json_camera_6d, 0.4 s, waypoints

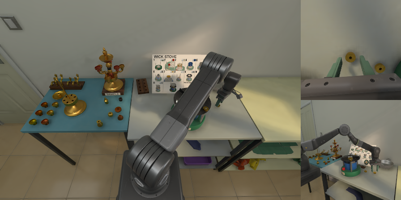R 504 22 996, 0 67 74, -77 47 -42, 46. Base. Head 0 48. Camera 1575, 0 -67 -75
{"arm": {"position": [0.504, 0.022, 0.996], "rotation": [0.633, 0.575, -0.518, -0.774, 0.471, -0.423], "gripper": 0.046}, "base": [0.000, 0.000, 0.000], "head": [0.001, 0.839]}

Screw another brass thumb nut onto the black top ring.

{"arm": {"position": [0.504, 0.035, 1.012], "rotation": [0.633, 0.575, -0.518, -0.774, 0.470, -0.424], "gripper": 0.046}, "base": [0.000, 0.000, 0.000], "head": [0.002, 0.836]}
